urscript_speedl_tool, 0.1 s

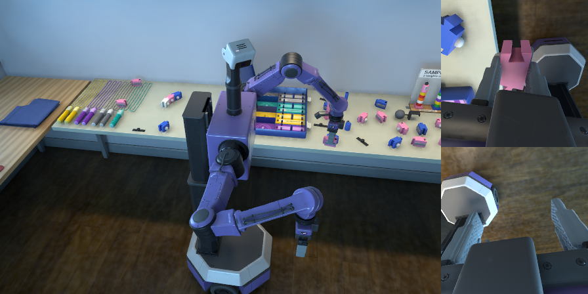R 225 1048 723, 0 100 0, -18 0 -98, 94. L 516 1179 1427, 0 100 0, -43 0 -90, 34. Base. Camera 1298, -3 65 76, 100 5 0

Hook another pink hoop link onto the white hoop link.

speedl(in_tool([0.000, 0.000, 0.000, 0.00, 0.00, 0.00]), a=5) # right
rq_move(0) # right
speedl(in_tool([0.000, 0.000, 0.000, 0.00, 0.00, 0.00]), a=5) # left
rq_move(254) # left
set_base([-0.294, 0.000, 0.00])
